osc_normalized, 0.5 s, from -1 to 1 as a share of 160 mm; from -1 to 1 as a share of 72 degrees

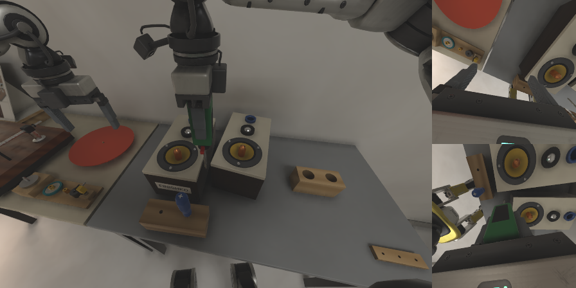R 360 0 1071, 0 -1 -100, 99 -16 0, 42. L 461 300 1015, 0 0 -100, 0 -100 0, 110. Base. Head -5 45. Camera 121 -7 1254, 70 -6 -71, -9 -100 0

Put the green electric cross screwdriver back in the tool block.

[-0.288, 0.603, -0.201, 0.000, 0.001, -0.031, 0.42, 0.000, 0.000, 0.000, 0.000, 0.000, 0.000, -1.00, 0.000, 0.000, 0.000, 0.000, 0.000]
